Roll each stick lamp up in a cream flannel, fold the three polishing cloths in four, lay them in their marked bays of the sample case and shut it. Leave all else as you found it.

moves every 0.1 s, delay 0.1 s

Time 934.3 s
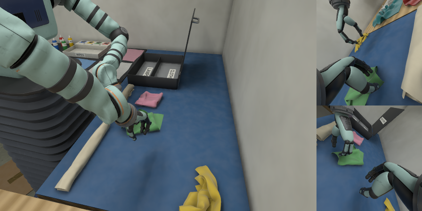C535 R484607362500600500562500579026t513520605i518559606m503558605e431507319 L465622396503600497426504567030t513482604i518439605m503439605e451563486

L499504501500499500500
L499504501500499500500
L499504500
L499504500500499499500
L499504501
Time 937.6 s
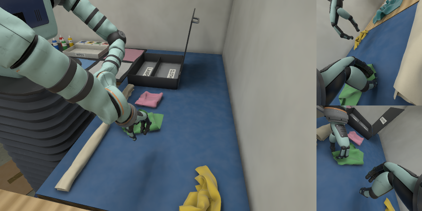C535 R484607362500600500562500579026t513520605i518559606m503558605e431507319 L465629396505600496424507564017t513474604i518444605m503445606e447566485

Lt500501501i500501500
L499499501t500496499i500505499m500502499
Lt501490497i500509497m500504498
Lt501490497m500505498
Lt501491498i500506498
hold
L499499500t500496499i500503499m500502500
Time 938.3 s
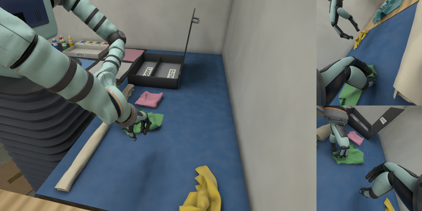C535 R484607362500600500562500579026t513520605i518559606m503558605e431507319 L465629396505600496424507564002t514465601i518452603m503449604e447567485

Li499504499
hold
Lt500499500i500502500
Lt501496499i500504499m500502500
Li500505499
L499499501t501495498m500502499
Lt501494498i500506498m500503499
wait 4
L501495501
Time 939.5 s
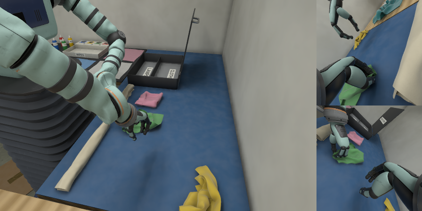C535 R484607362500600500562500579026t513520605i518559606m503558605e431507319 L465630396505600496424507564000t513464602i518453604m503452604e447567485

L502490501501501501500
L503487502501502502500
L503486502
L504485502501501501500
L505485502501502501500
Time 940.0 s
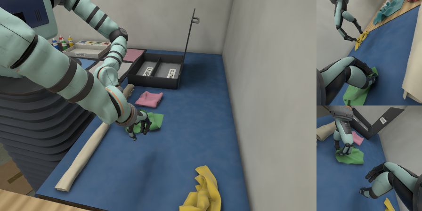C535 R484607362500600500562500579026t513520605i518559606m503558605e431507319 L467624396503600497425505566000t513464602i518453604m503452604e450564486

L507485503501503501500
L510486505501503501500
L512486506501504501500
L515486508501505501500
L516488508501505501500e514479506
